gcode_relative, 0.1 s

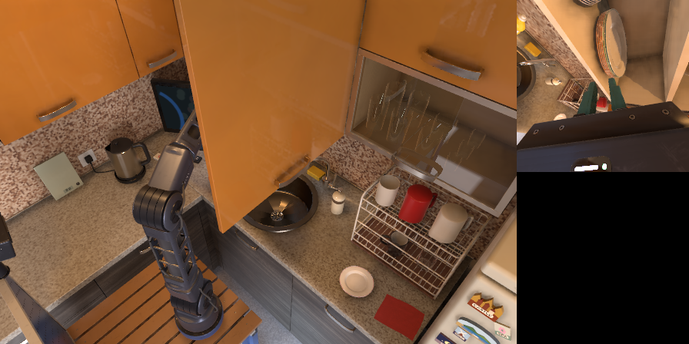R 763 57 698, 83 -35 -44, 40 -19 90, 22. Camera -116 -770 1555, 46 50 -73, 71 -71 -4

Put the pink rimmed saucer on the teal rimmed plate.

G91 G1 X-2.3 Y-12.8 Z-19.4 A0.0 B0.0 C-2.1 S22.0
